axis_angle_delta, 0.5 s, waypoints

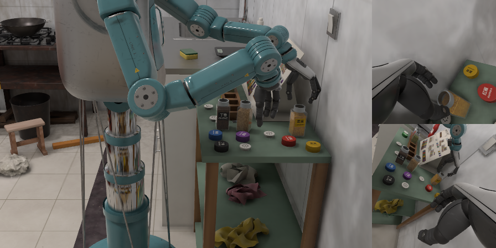R 422 -309 213, 0 0 -100, 50 86 0, 54, tips 15 12 124, 21 81 126, 4 81 125. L 611 22 141, 0 0 -100, -94 35 0, 54, tips 15 -12 125, 21 -82 126, 4 -81 125. Base. Camera 188 -1385 680, 2 91 -41, 100 -2 1

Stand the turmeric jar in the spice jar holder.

right position: 0.0 0.1 0.0; rotation: 0.98 -0.18 0.10 0.1; gripper: 5.4; thumb: 0.0 0.1 0.0; index: 0.0 0.0 0.0; middle: 0.0 0.0 0.0
left position: 0.0 0.2 -0.2; rotation: -0.32 -0.80 0.50 0.7; gripper: 5.5; thumb: 0.0 0.0 0.0; index: 0.0 0.0 0.0
base: 0.0 0.0 0.0
